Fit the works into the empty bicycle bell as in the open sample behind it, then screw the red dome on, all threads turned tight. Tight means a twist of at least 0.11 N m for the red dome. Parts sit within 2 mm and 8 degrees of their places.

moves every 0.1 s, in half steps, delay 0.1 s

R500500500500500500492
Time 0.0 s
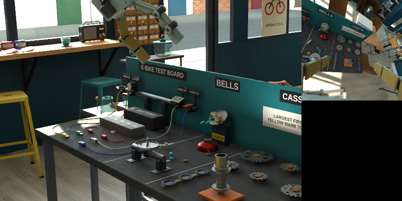C514 R511552606562578499549461422176e363417614

R500506506500498502500
R502518516498494504470
R504536532496490510500
R506556548496484514460
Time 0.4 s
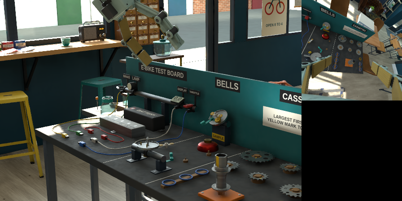C514 R511555609559581500553461425146e366417614

R508574566494478518470
R510586578492472522460
R508590588492468524463
R508592590492468524460
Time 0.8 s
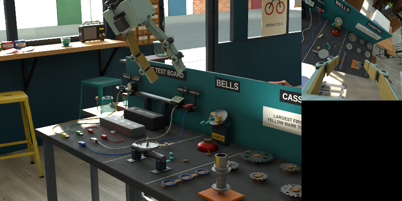C514 R513573625546589505571466439093e385421617

R508592590494468522462
R510592590494468522460
R508592588494468520469
R508592590494468520476
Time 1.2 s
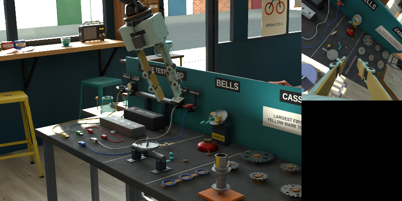C514 R515592643529595507588476459036e407429625

R508594588494468520500
R510596584494470520500
R510598580492470518500
R508602574492470518500
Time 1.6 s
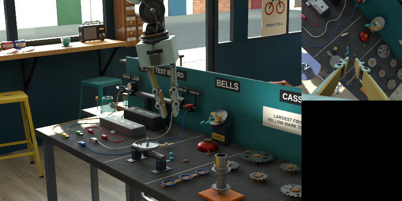C514 R517613661513599504598488481026e429442638

R506598562494474516500
R504590548496478512500
R502572534498484508500
R502554520500490506500
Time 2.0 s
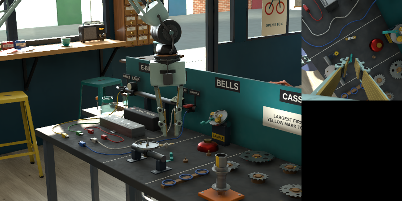C514 R518632672502600500600498498026e445457649

R500536506
R500520502
R500510500
R500506500500500500500
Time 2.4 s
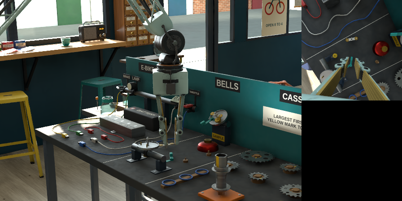C514 R519638673500600500600500500026e449460650

hold
hold
hold
R500508500
R500518500
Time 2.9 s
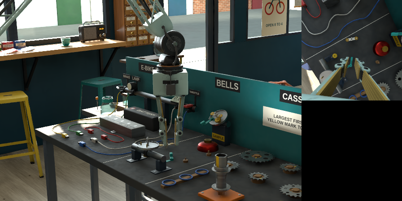C514 R518638673500600500600500500026e450461651

R500528500
R498536500
R498538500
R500534500
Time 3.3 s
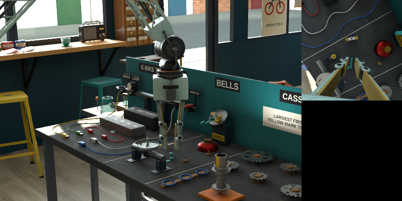C514 R518645673499600500600501500026e453465652

R498522500
R498516500
hold
hold
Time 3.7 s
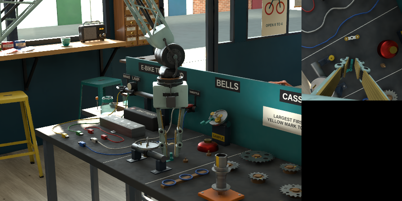C514 R518649673500600500600500500026e455467653

hold
R500500500500500498474
hold
R500500500500500500500
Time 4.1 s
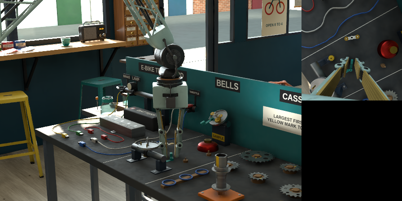C514 R518649673500600500600500500025e455467653

hold
hold
hold
hold
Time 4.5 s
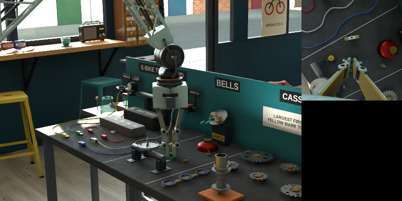C514 R518649673500600500600500500008e455467653

hold
R500492500500498500500
R500482502500492500500
R496466500500480500500
R490454498500468500500
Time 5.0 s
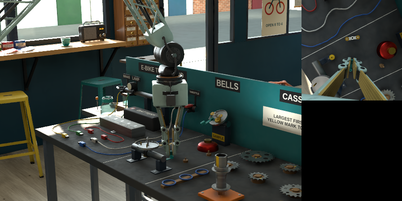C514 R518645673500600500600500507008e453464652

R480444492500452502500
R470438488500440502500
R458442480500432502500
R448448472498430502500
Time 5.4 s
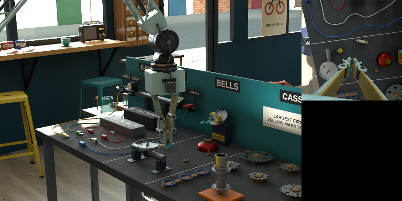C514 R510632670501600501585499553008e443455648

R446456468498428502500
R444460466498428502500
R440466464498430504500
R438470464498430504500
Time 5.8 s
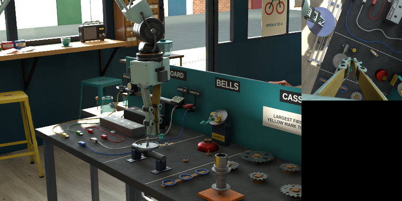C514 R499624664502600500552499586008e431445643

R438480464498430504500
R440488464498432504500
R450502468498440502500
R460512474498452502500
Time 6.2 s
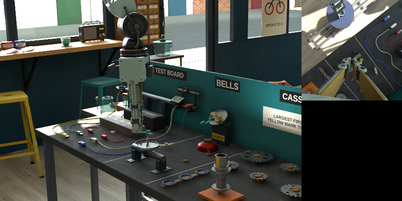C514 R487621656501600500505500600008e423439638

R474520484498466502500
R486524492498480502500
R494524498500492502500
R498518500
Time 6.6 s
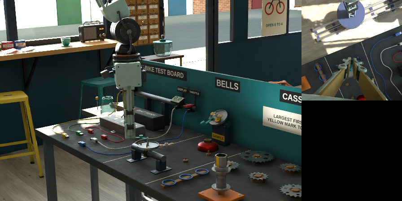C514 R483626654500600500487500599008e425440638

R500510500500500500500
R500506500
R500504500
hold
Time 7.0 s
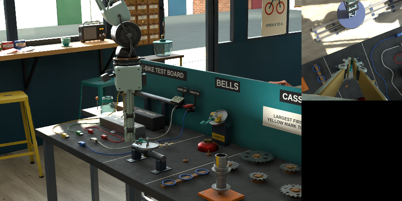C514 R483628654500600500487500599008e426441639

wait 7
R500502500
R500504500
R500508500
R500510500
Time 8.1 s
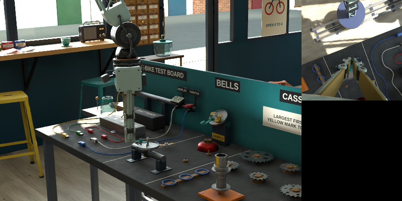C514 R483629654500600500487500599008e427441639

R500512500
R500514500
R500512500
R500508500
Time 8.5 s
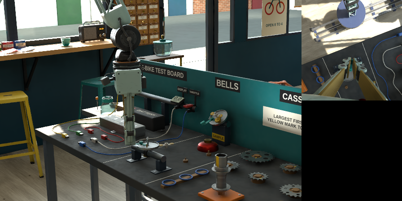C514 R483632654500600500487500599008e429443639

hold
hold
R500502500500500500510
R500502500500500500506
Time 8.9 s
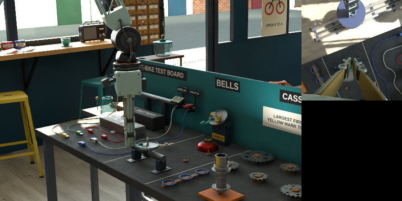C514 R483632654500600500487500599009e429443640

hold
hold
hold
R500492500
R500484502500498500505
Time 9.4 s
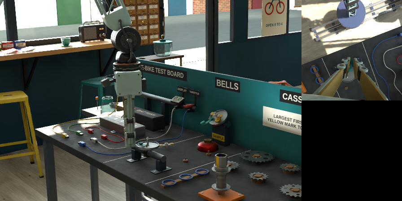C514 R483632654500600500487500599015e429443639

R500470510500492500500
R504462522500484500513
R518464540500476500500
R532478554500468502509
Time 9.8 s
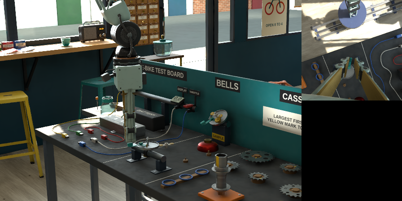C514 R484625657501600500479500598030e424440641

R548506566500460502500
R554528566500456500500
R550546556502460500500
R540550542502470500500
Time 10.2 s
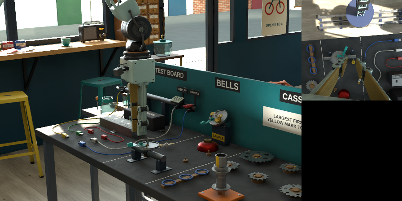C514 R494627671499600499452501588038e432447649

R524542524502480498500
R510534512502488496503
R502520502
R502514500
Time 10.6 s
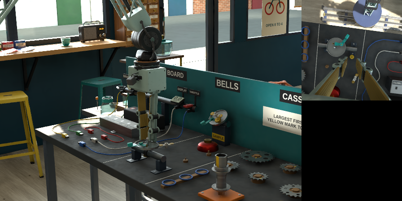C514 R498635675499600499440500580038e438452653

R500508498
R500506498
hold
hold
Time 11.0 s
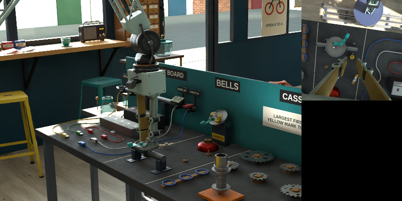C514 R498637675500600500440500580041e439453653

hold
R500508500
R500518500
R500528500
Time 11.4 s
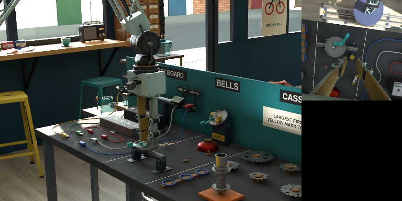C514 R498640675500600500441500580041e440454653

R500534500
R500536502
R498534500
R500524500
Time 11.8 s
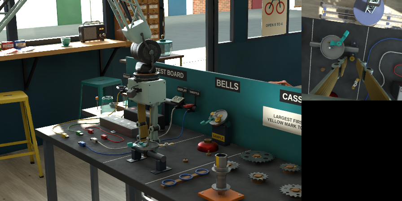C514 R498646675500600500441500580041e445458655

R500514500
R500506500
hold
R500500500500500500473
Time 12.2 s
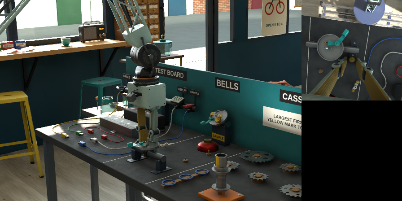C514 R498648675500600500441500580041e446459655

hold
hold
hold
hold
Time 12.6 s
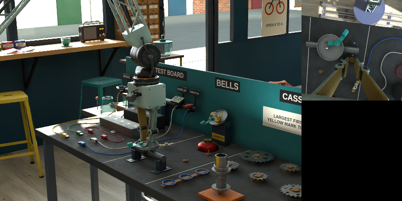C514 R498648675500600500441500580023e446459655

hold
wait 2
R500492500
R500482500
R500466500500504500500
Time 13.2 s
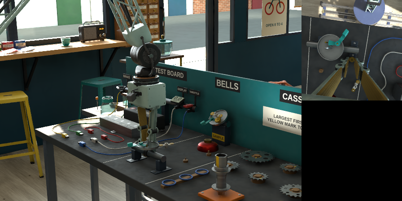C514 R498646675500600500441500581022e445458655

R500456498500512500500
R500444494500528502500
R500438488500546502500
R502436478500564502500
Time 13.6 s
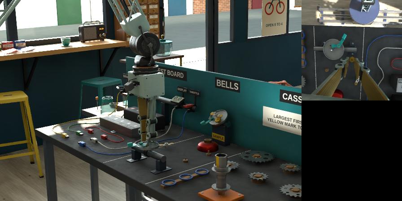C514 R498635674500600500458500591024e438451651

R500440466500576500500
R500450454500582500500
R500458446500586502500
R502468436500590502500
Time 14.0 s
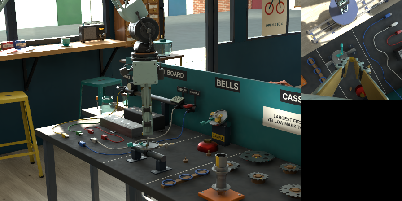C514 R498624665501600501517499599022e431444643

R502478432498590502500
R500492436498584502500
R500506444498572502500
R500516458496554500500
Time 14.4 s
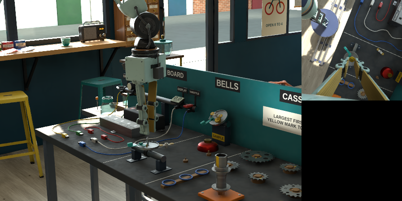C514 R498621651500600502571499570022e430442635

R500520472496536500500
R500522488496518500500
R500520496498506500500
R500514502
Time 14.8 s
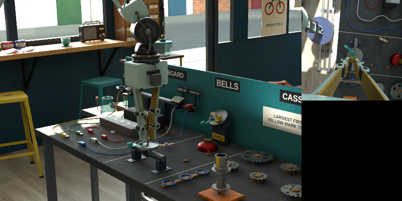C514 R498626648499600500582501557022e433444634

R500508500
R500504500
hold
R500500500
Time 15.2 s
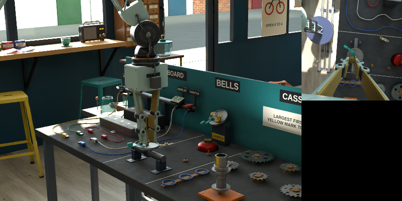C514 R498627648500600500582500557022e433445634

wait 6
R500504500
R500506500
R500510500
R500512500
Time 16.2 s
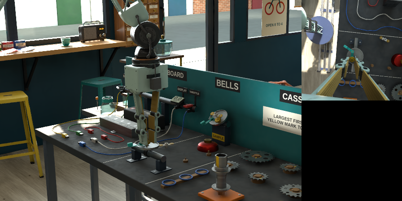C514 R498628647500600500582500557022e434445634

R500514500
R500514498
R500510498
R500506500
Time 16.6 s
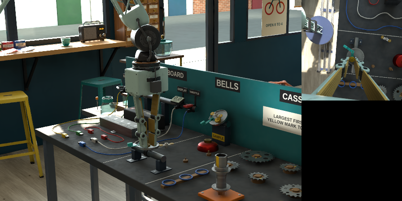C514 R498631647500600500582500557022e436447635

hold
hold
R500502500500500500510
R500502500500500500506
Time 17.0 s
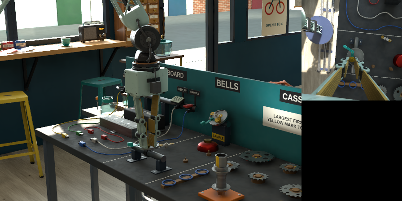C514 R498631647500600500582500557022e436447635

hold
hold
R500498500
R500490500
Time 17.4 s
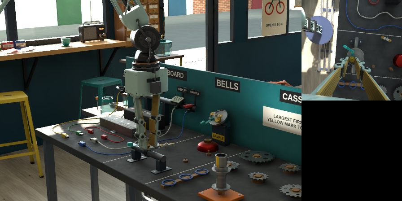C514 R498631647500600500582500557029e436447635

R500478500500496500500
R500466500498490498500
R502462504494476498500
R502464510488458498500
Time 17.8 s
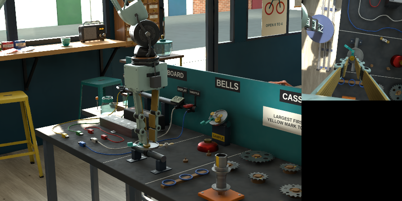C514 R498624648501600498577500564029e431443635

R506476520480438496500
R506488530474418496500
R506498538470406498500
R506504540468400500500
